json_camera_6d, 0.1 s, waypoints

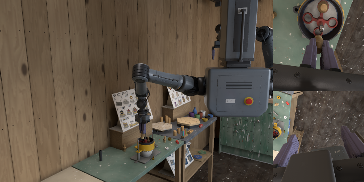R 622 -246 1692, 2 98 18, 99 0 -15, 94. L 44 286 1613, 3 98 18, 80 9 -60, 14. Base. Camera 774, -2 -98 -18
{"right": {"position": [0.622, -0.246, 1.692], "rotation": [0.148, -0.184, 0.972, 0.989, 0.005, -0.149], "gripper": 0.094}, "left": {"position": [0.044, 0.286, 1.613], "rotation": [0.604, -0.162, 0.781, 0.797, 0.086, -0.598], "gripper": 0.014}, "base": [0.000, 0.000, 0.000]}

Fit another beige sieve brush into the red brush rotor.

{"right": {"position": [0.622, -0.246, 1.692], "rotation": [0.148, -0.184, 0.972, 0.989, 0.005, -0.150], "gripper": 0.094}, "left": {"position": [0.043, 0.299, 1.614], "rotation": [0.603, -0.160, 0.782, 0.798, 0.090, -0.596], "gripper": 0.000}, "base": [0.000, 0.000, 0.000]}
